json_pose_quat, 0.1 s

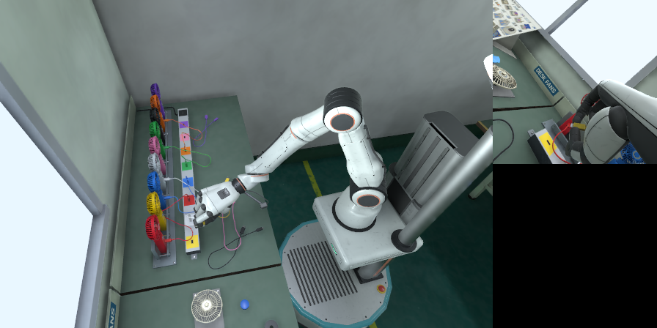R 655 -90 128, 59 6 -80, 72 40 56, 0, tips 23 53 154, 26 81 158, 9 64 88, -15 62 79, -32 60 72. Base. Camera 615 476 1137, -15 -62 -77, -97 25 -1
{"arm": {"position": [0.655, -0.090, 0.128], "rotation": [0.247, 0.514, 0.798, 0.194], "gripper": 0.000, "thumb": [0.023, 0.053, 0.154], "index": [0.026, 0.081, 0.158], "middle": [0.009, 0.064, 0.088], "ring": [-0.015, 0.062, 0.079], "little": [-0.032, 0.060, 0.072]}, "base": [0.000, 0.000, 0.000]}

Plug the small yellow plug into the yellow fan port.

{"arm": {"position": [0.653, -0.086, 0.119], "rotation": [0.238, 0.448, 0.843, 0.178], "gripper": 0.001, "thumb": [0.025, 0.063, 0.150], "index": [0.027, 0.071, 0.152], "little": [-0.031, 0.060, 0.072]}}
